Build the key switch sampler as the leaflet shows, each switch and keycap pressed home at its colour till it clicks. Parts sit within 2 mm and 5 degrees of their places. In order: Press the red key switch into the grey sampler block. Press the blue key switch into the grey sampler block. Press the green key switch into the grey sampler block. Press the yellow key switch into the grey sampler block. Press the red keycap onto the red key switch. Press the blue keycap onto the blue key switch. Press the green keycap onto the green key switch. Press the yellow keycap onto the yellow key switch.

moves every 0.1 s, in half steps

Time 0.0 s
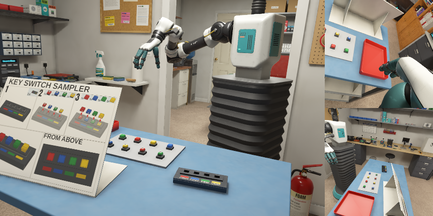C513 R484524560500600500427500432096t515488623i521606624m504606625r487607622l472604602e518509648

R501498494
B500500503
B499502512
B498503525
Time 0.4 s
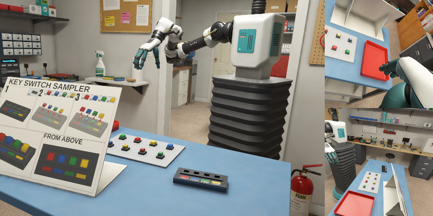C513 R485524557500600500428500430096t515488623i521606624m504606625r487607622l472604602e517510647

R504496493 B497504538
B496506549
B495507558
B495508566
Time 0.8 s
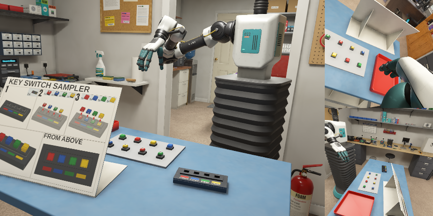C513 R492524537500600500440500420096t515488623i521606624m504606625r487607622l472604602e510510633

B494508572
B493509577
B493509578
B494509576
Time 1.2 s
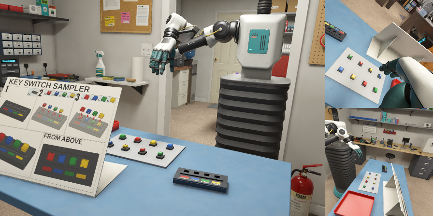C513 R507524510500600500460500408096t515488623i521606624m504606625r487607622l472604602e503510608

B494508573
B495508569
B495507561
B496506553
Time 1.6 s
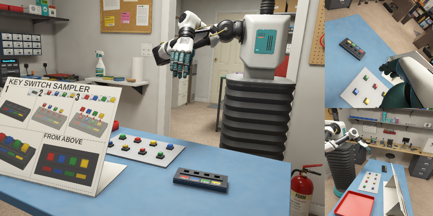C513 R524524490500600500479500402096t515488623i521606624m504606625r487607622l472604602e501510584

B497505543
B497504532
B498503518
hold
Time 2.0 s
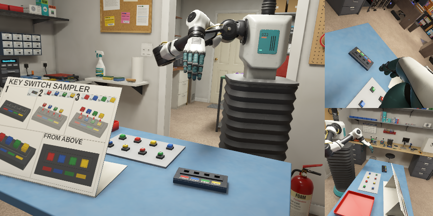C513 R533524483500600500487500401096t515488623i521606624m504606625r487607622l472604602e503510573

hold
hold
hold
hold
hold
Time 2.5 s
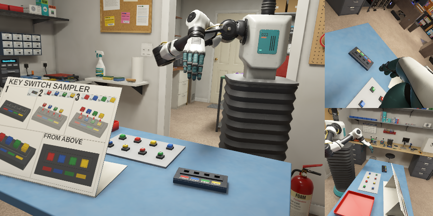C513 R533524483500600500486500401096t515488623i521606624m504606625r487607622l472604602e503510573

hold
Ri499500500m500490500r500497501
Ri497500500m500466493r500476499l501488505
Ri495500500m501445471r501442481l504457504
Ri495500500m502450457r502439455l507437481
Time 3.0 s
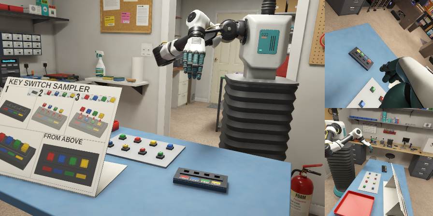C513 R533524483500600500486500401086t515488623i518605624m504572617r487579620l473589608e503510573

Rm502472461r503461449l506449456
Rm501491479l503476456
Rm501498492l500498475
Rm500500494l500501494
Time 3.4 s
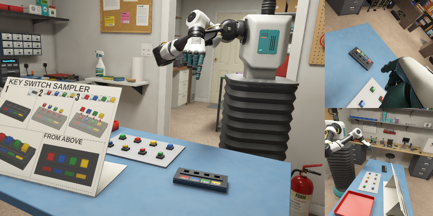C513 R533524483500600500486500401072t515488623i515605624m506543579r490540570l478538563e503510573

Rr500500496l500501497
hold
Rr500500498l501500498
Rl501500499
hold
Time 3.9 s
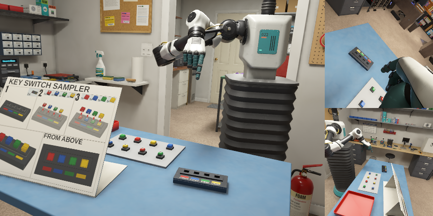C513 R533524483500600500486500401072t515488623i515605624m506544574r490540566l479539560e503510573

R502498496t500507502i500488502
R495498493500502500500t500512501i500483498
R484498487500504500500t500511501i500484497
R469502477500506500500t500510499i500487487
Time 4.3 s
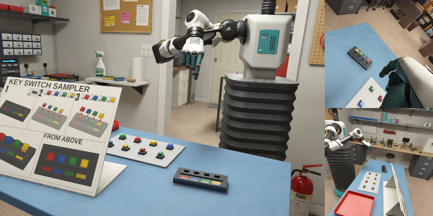C513 R531524482500600500485500401053t515498625i515589623m506544574r490540566l479539560e501506574

R453506469500508500500t500509495i501488485
R436516462500512500500t500511488i501490488
R423526458499514502500t500512483i501490494
R419542456499514502500t501510486i501492498
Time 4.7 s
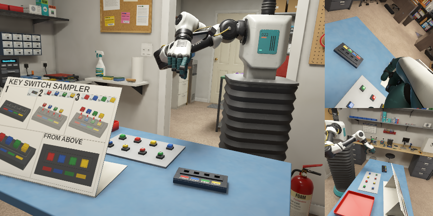C513 R517528475501600500477500403033t516512614i516575608m506544574r490540566l479539560e505515570

R421554457499514502500t501512492
R425566461499514502500t500506499i500499500
R431574464499512502500t500505499i501493498m500500499r500501498l500500499
R438582468499510502500t500501500i500499500m500500501r500501500l500501500
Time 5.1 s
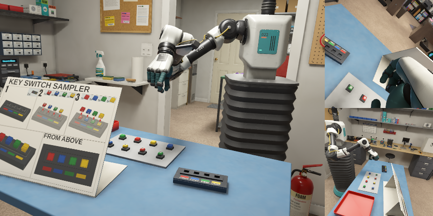C513 R500541467501600500468500405020t516522607i517569607m506544574r490540566l479539560e513527563

R447588472499510502500t501502499m500500501l500501500
R455594479501510503500i500500501m500500501l500500501
R462598482499508502500t501508498i502492497m500500497r500500498l500500498
R472596485t500502500i500501500m500500499r500499500l500499500
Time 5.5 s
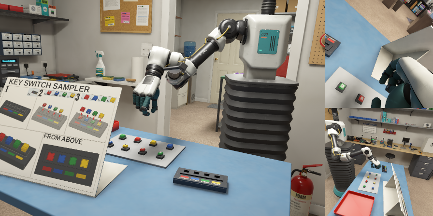C513 R490561462501600501462501407015t517525606i518566607m506544574r490541566l479539560e521535558

R479590489498504504500
R488578494m500500502r500500501
R495568497499502502500
R498554499
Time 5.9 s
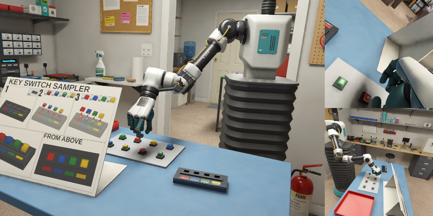C513 R486579460500600500461501408016t517526606i517569607m506544574r490540566l479539560e528540555

R500540500
R502526501
R502516501
R502506501
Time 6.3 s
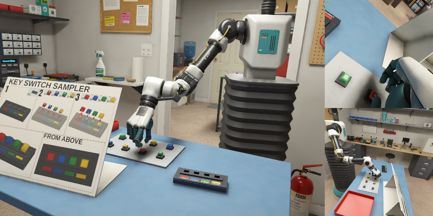C513 R486586460500600500460500408016t517526606i517569607m506544574r490540566l479539560e530542555

hold
hold
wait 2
R504494502
R504492502
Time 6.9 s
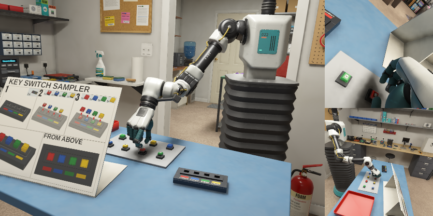C513 R486586460500600500460500408016t517526606i517569607m506544574r490540566l479539560e530542555

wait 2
R504496502
hold
R501500503
R497510505
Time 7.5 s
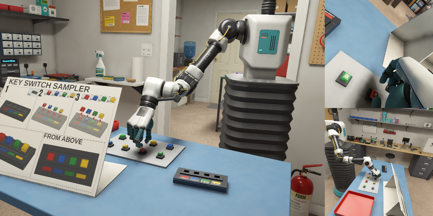C513 R486587460500600500460500408016t517526606i517569607m506544574r490540566l479539560e530542555

R497518505
R501518503
R502512501t500505500i500495500
R502508501
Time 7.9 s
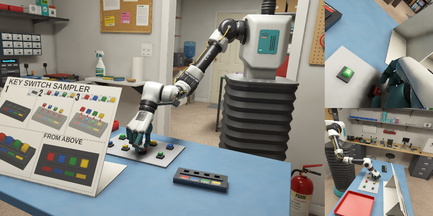C513 R486591461500600500460500408013t517528606i517567607m506544574r490540566l479539560e531543555

R502504501
Rt501502500i501495500
hold
Rt500501500i500495500
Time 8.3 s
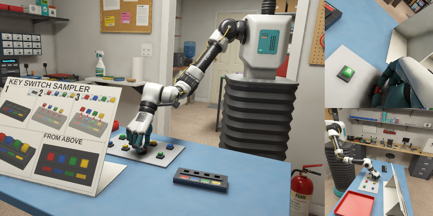C513 R486592461500600500460500408007t518531606i518561608m506544574r490540566l479539560e531543555

Rt500502500i500495500
Rt500503500i500495500
Rt500504500i501495500
Rt500499500i500499500
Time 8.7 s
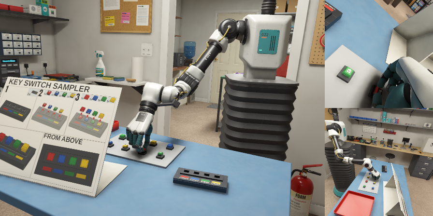C513 R486591461500600500460500408003t517533607i518558609m506544574r490540566l479539560e531543555

Rt500502498i500497498m500500499r500500499l500501499
Rt501505497i501495497m500500497r500500497l501500497
Rt501506497i501495497
Rm500500497r500500497l501501497
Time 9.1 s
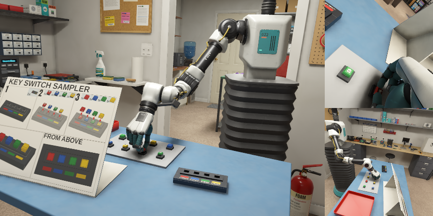C513 R486591461500600500460500408003t518533607i518558608m506544572r490540563l479539557e531543555

Ri501494496m500500497r500500497l501500497
Rm500500497
Rm500500497r500500497l500500498
hold
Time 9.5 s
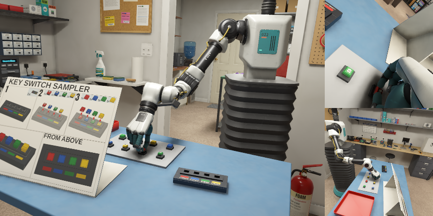C513 R486591461500600500460500408003t518533606i518558608m506544568r491540560l479539554e531543555

R502494501m500500497r499500497l500500498
R502486501
R506474497m500500497r500501498l500501498
R515460488
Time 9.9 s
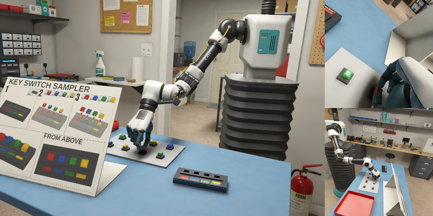C513 R486588460500600500460500408003t518533607i518558608m506544565r490540558l479540552e531543555

R527454474500498500500m500501498
R544456458500496500500m500501498r499501499l500501499
R559462443500494500500
R570470430500494500500
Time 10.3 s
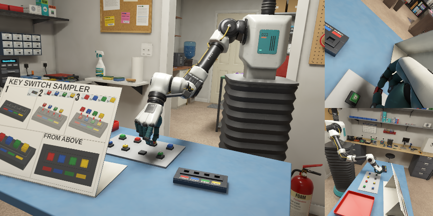C513 R496580450500600500463500407004t518533607i518558608m506545563r490541557l478541551e536543547

R573478428502494501500t500505497i501494497r500502499l500501500
R573486428500494500500
R570490430500494500500
R567494436499494502500
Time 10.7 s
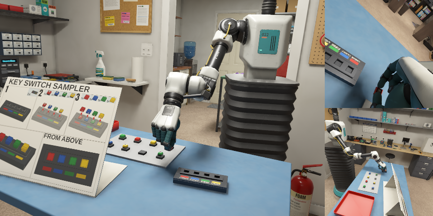C513 R510578434500600500467501405004t518533607i518558608m506545563r490543556l478542551e548542531

R561494444499494502500
R552498452
R541502460500498500500
R533508470500498500500
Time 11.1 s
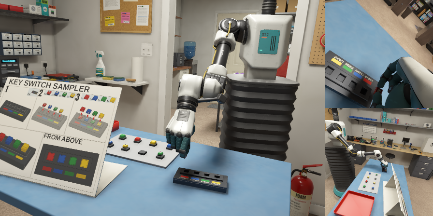C513 R520579424500600501470501405004t518533607i518558608m506545563r490543556l478542551e557538521

R522510480
R511512492
R505508498
hold
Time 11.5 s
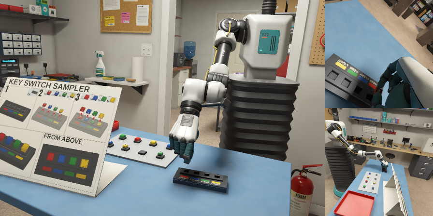C513 R522582422500600501470501405004t518533607i518558608m506545563r490543556l478542551e559537519

hold
hold
R503506504
R502518505
R501524507
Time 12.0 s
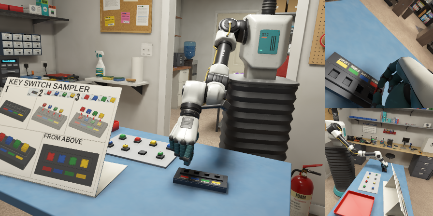C513 R522584423500600501470501405004t518533607i518558608m506545563r490543556l478542551e559537519

R500520504
R500516504
R501512503
R501510503
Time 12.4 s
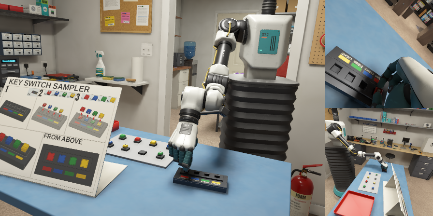C513 R522589423500600501470500405004t518533607i518558608m506545563r490543556l478542551e559537520

R504508502
R504504502
R504504502500498500500
R501506503
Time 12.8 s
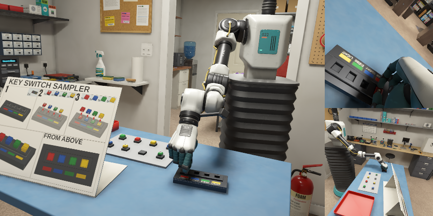C513 R522590423500600500471500404004t518533606i518558608m506545563r490543556l478542551e559537519

hold
R501504503500500500500
hold
hold
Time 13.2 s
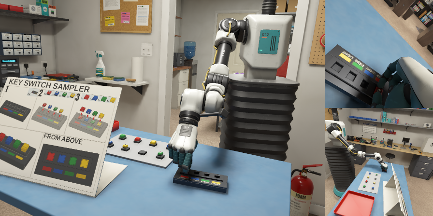C513 R522590423500600500471500404004t518533606i518558608m506545563r490543556l478542551e559537520

R503498504
R503492504
R504490502
R506488501500498500500
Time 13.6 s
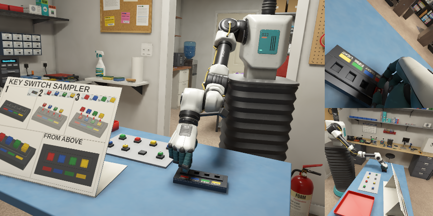C513 R522589423500600500471500404004t518533606i518558608m506545563r490543556l478542551e559538520

hold
R506494501500498500500
R504498500
R503502499
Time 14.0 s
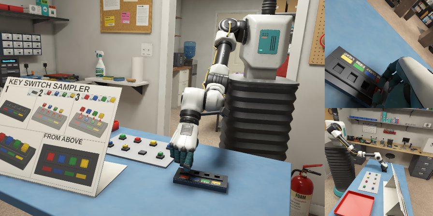C513 R522589423500600500472500404004t518533606i518558608m506545563r490543556l478542551e559537520

R502504501
R501504503
R501506503
R502506501
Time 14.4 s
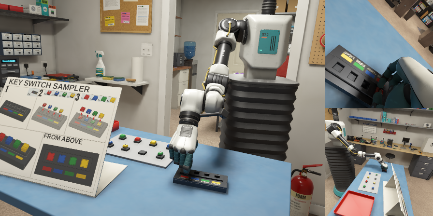C513 R522590423500600500472500404004t518533606i518558608m506545563r490543556l478542551e559537519

R504502502500502500500t499506497i501492497
hold
hold
hold
R501508503t500510495i502489494m500500501r500500501
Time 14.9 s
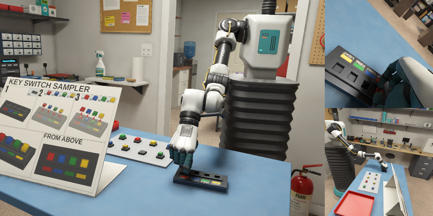C513 R522590423500600500471500404004t517533606i518558608m506545563r490543556l478542551e559537519

R501512503t501515491i503484490
R500516504
R498520504m500500499r500500499
R501524503
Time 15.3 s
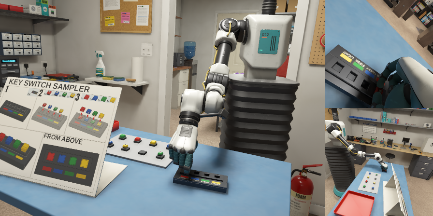C513 R522590423500600499471499404004t518533606i520558608m506545564r490543557l478542551e559537519

R501526503
R501526503
hold
hold
R501518503t500508496i500492496
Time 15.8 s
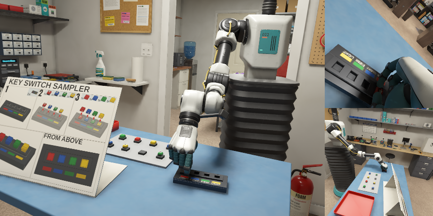C513 R522590423500600499471499404004t519533606i520558608m506545563r490543556l478542551e559537519

R501510503t500501500i500499500
R499506502t500497500i500502500
R499500502t500495501i500504500
R501496503t499490500i499512500m500499503r500499502l500499501
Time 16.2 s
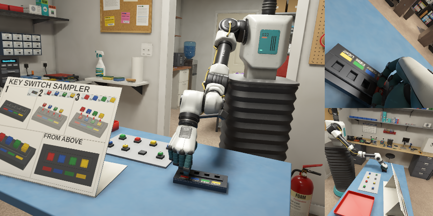C513 R521591423500600500472500404006t519531606i520559607m506545563r490543556l478542551e559537519

R503492504t498491501m500499507r500497503l501498505
R503484504t498495500i498509500m500499509r500498506l500499503
R503474504t499500500i498502500r500499504l501498506
R494464508m500500505r500500503
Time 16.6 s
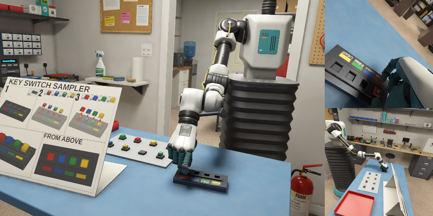C513 R521589423500600500472500404019t517523606i518570607m506543571r490540561l478540555e559538520

R483456516r500500502
R461456532500502500500t500501500i500499500r500500502l500500502
R442462547500504500500r500500502
R426470556500504500500r500500502
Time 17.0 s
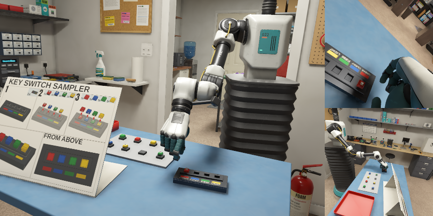C513 R514581429500600500470500405017t517525606i517569607m506544574r490540564l478539559e553539525

R420478562500504500500r500500502
R417486565500504500500m500500501r500500502
R417492565500504500500
R418494563500504500500
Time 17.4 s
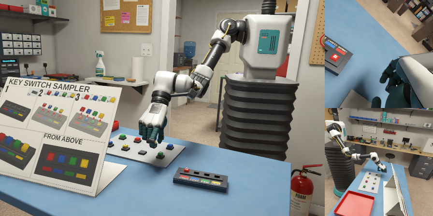C513 R496578442500600500467500405016t517525606i517569607m506543574r490540566l478539559e539540536

R417496565500504500500
R417496565500504500500
R417496565500504500500
R420498564500504500500
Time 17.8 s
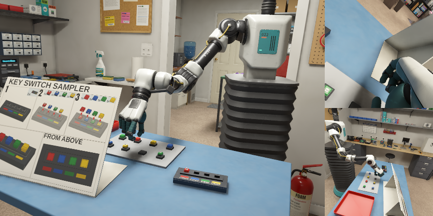C513 R478578456500600500465500406016t517525606i517569607m506543575r490540566l478539559e526536548

R420500562500506500500
R425504558
R435510552500504500500
R446516544
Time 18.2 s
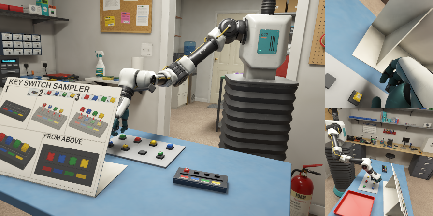C513 R462580468500600500462500408016t517525606i517569607m506543575r490540566l478539559e518530556

R456520538
R468522526499502502500
R483524516
R494520508
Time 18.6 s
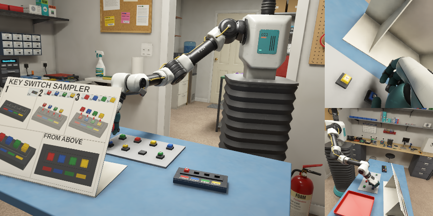C513 R454585474500600500460500408016t517525606i517569607m506543575r490540566l478539559e516529557

R501512503
R504506502
hold
hold
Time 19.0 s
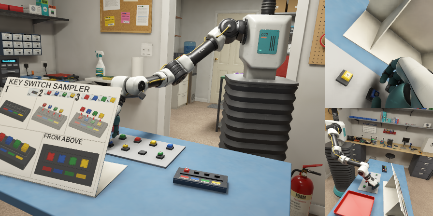C513 R454588474500600500460500408016t517525606i517569607m506543575r490540566l478539559e517529556

hold
R501500503
R500504504
R500508504
R503510504t500505500i500496500
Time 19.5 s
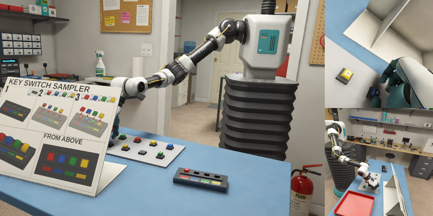C513 R453589475500600500460500408016t517525606i517569607m506543575r490540566l478539559e517529555

R504510502
R504506502i500496500
Rt501502500i501496500
Ri501496500
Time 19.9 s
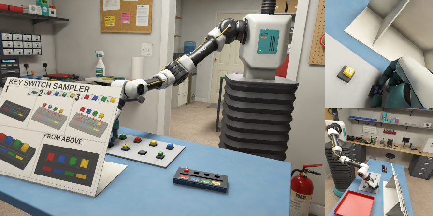C513 R453592475500600500460500408009t517530606i518564607m506543575r490540566l478539559e518530554

Rt500501500i500496500
Rt500502500i500496500
Rt500503500i500496500
Rt500504500i500496500
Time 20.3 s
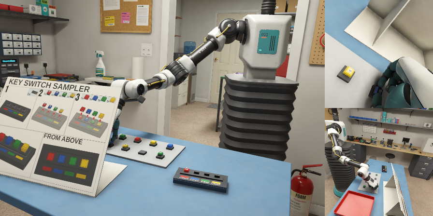C513 R453591475500600500460500408005t517532606i518560607m506543575r490540566l478539559e518530554

Ri500496500
Rt500499500i500499500
Rt500501498i500498498m500500499r500500499
R502498501t501504497i501496497m500500497r500500497l501500497
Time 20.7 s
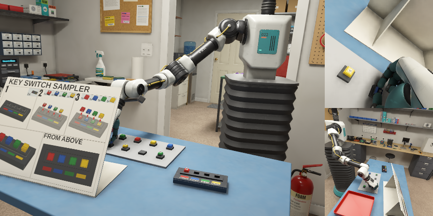C513 R453592475500600500460500408004t517533606i518558607m507543574r490540566l478539559e518530554

Rt501506497i501495497
Rm500500497r500500497
Ri501494497m500500497r500500497l501500498
Rt500506497m500500497r500500497l501500498
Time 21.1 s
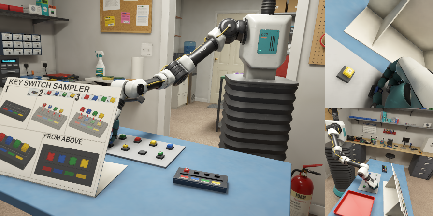C513 R453591475500600500460500408003t518533606i518558607m507544570r490540562l479539556e518530554

Rm500500497r500500497l500500498
R504494502m500500497r500500497l500500498
R504486502
R506476501m500500497r500501497l500501498
